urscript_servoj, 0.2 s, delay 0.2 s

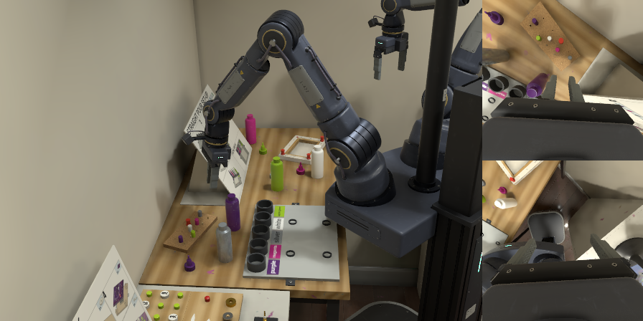R joints -1 -9 9 116 -19 78 15, 302 -240 332, 0 0 -100, 0 -100 0, 110. L joints 4 25 -26 108 -25 35 63, 404 421 135, 5 16 -99, 95 -33 0, 23. Torso joints 576. Base. Camera -768 1168 951, 71 -52 -48, -61 -79 -6
servoj([-0.0175, -0.1638, 0.1570, 2.0170, -0.3266, 1.3596, 0.2534]) # right
rq_move(0) # right
servoj([0.0764, 0.4282, -0.4509, 1.8900, -0.4372, 0.6161, 1.0918]) # left
rq_move(201) # left
set_torso([0.576])
set_base([0.000, 0.000, 0.0000])

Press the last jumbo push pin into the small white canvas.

servoj([-0.0179, -0.1649, 0.1576, 2.0160, -0.3266, 1.3624, 0.2537]) # right
servoj([0.3056, 0.6066, -0.4006, 1.7102, -0.3751, 0.5289, 0.9796]) # left
